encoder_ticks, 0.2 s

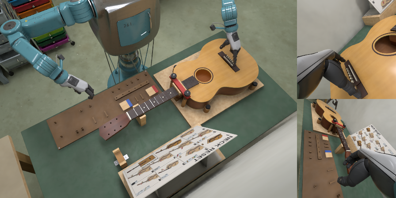R joints 118 104 -105 122 103 -63 -24, 366 -401 204, 0 0 -100, 77 64 0, 41, tips 15 19 125, 24 74 126, 6 74 125. L joints 75 73 -69 111 59 -64 42, 517 364 164, 0 3 -100, -100 0 0, 70, tips 15 12 123, 15 -103 125, 6 -43 72. Torso joints 316. Base. Camera 922 -388 1089, -38 23 -89, 51 86 0
3387,3226,857,3433,3219,1332,1776,41,15,19,125,24,74,126,6,74,125,2901,2875,1258,3316,2716,1320,2530,70,15,12,123,15,-103,125,6,-43,72,316,0,0,2048

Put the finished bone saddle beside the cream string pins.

3387,3226,857,3433,3219,1332,1776,40,15,19,125,24,74,126,6,74,125,2901,2954,1279,3428,2755,1309,2536,70,15,10,123,15,-104,124,6,-44,74,316,0,0,2048
